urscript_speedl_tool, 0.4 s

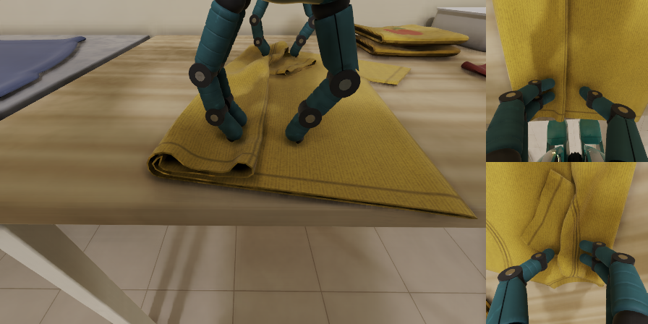R 71 88 447, -2 100 0, -98 -2 18, 38, tips 0 -28 146, 12 27 147, -12 27 147. L 20 93 167, -4 100 1, 98 4 -17, 37, tips 0 28 146, 12 -26 146, -12 -27 147. Base. Head 0 40. Camera 895, 0 64 76, 100 0 0

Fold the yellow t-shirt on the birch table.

speedl(in_tool([0.002, 0.013, 0.004, 0.00, 0.00, 0.00]), a=5) # right
rq_move(155) # right
set_thumb([0.000, -0.008, 0.000]) # right
set_index([0.000, 0.011, 0.000]) # right
set_middle([0.000, 0.011, 0.000]) # right
speedl(in_tool([0.001, -0.009, 0.006, 0.00, 0.00, 0.00]), a=5) # left
rq_move(164) # left
set_thumb([0.000, 0.007, 0.000]) # left
set_index([0.000, -0.009, 0.000]) # left
set_middle([0.000, -0.007, 0.000]) # left
set_base([0.000, 0.000, 0.000])
set_head([0.00, 0.00])
